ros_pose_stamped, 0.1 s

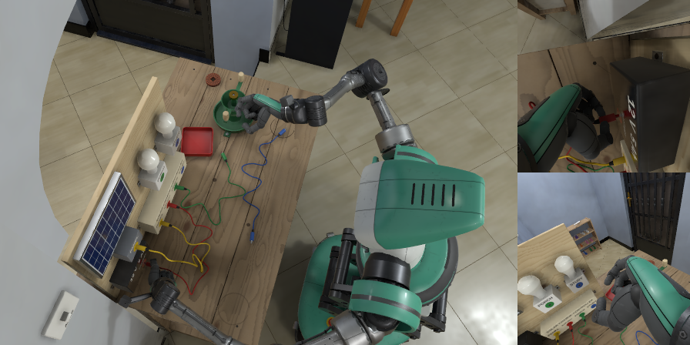R 579 -140 360, 61 54 -59, 66 -75 0, 13, tips 18 27 106, 17 67 108, 6 44 74, -10 40 66, -21 39 59. L 731 237 62, 51 -78 -36, 7 -38 92, 2, tips 17 -34 106, 18 -57 109, 7 -44 65, -10 -43 57, -21 -41 52. Base. Camera 382 490 1423, 9 -42 -90, -96 -28 4
right_pose: {position: {x: 0.5788, y: -0.1405, z: 0.3595}, orientation: {x: -0.834, y: -0.315, z: -0.425, w: 0.161}}
right_gripper: {position: 0.0131}
right_thumb: {thumb_x: 0.0175, thumb_y: 0.0273, thumb_z: 0.1063}
right_index: {index_x: 0.0172, index_y: 0.0671, index_z: 0.1078}
right_middle: {middle_x: 0.0062, middle_y: 0.0437, middle_z: 0.0741}
right_ring: {ring_x: -0.0100, ring_y: 0.0404, ring_z: 0.0657}
right_little: {little_x: -0.0214, little_y: 0.0387, little_z: 0.0593}
left_pose: {position: {x: 0.7312, y: 0.2369, z: 0.0621}, orientation: {x: 0.805, y: 0.174, z: 0.202, w: 0.530}}
left_gripper: {position: 0.0015}
left_thumb: {thumb_x: 0.0174, thumb_y: -0.0339, thumb_z: 0.1063}
left_index: {index_x: 0.0184, index_y: -0.0568, index_z: 0.1085}
left_middle: {middle_x: 0.0066, middle_y: -0.0441, middle_z: 0.0649}
left_ring: {ring_x: -0.0098, ring_y: -0.0428, ring_z: 0.0574}
left_little: {little_x: -0.0213, little_y: -0.0410, little_z: 0.0520}
base: {forward: 0.0000, left: 0.0000, turn_left: 0.000}

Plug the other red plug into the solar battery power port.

right_pose: {position: {x: 0.5789, y: -0.1405, z: 0.3594}, orientation: {x: -0.834, y: -0.315, z: -0.424, w: 0.161}}
right_gripper: {position: 0.0129}
right_index: {index_x: 0.0171, index_y: 0.0667, index_z: 0.1077}
right_middle: {middle_x: 0.0062, middle_y: 0.0437, middle_z: 0.0738}
right_ring: {ring_x: -0.0101, ring_y: 0.0403, ring_z: 0.0658}
right_little: {little_x: -0.0211, little_y: 0.0386, little_z: 0.0592}
left_pose: {position: {x: 0.7337, y: 0.2370, z: 0.0627}, orientation: {x: 0.804, y: 0.174, z: 0.204, w: 0.530}}
left_gripper: {position: 0.0000}
left_thumb: {thumb_x: 0.0183, thumb_y: -0.0389, thumb_z: 0.1043}
left_index: {index_x: 0.0193, index_y: -0.0518, index_z: 0.1055}
left_middle: {middle_x: 0.0066, middle_y: -0.0441, middle_z: 0.0650}
left_ring: {ring_x: -0.0098, ring_y: -0.0418, ring_z: 0.0574}
left_little: {little_x: -0.0209, little_y: -0.0410, little_z: 0.0521}
base: {forward: 0.0001, left: 0.0000, turn_left: 0.000}
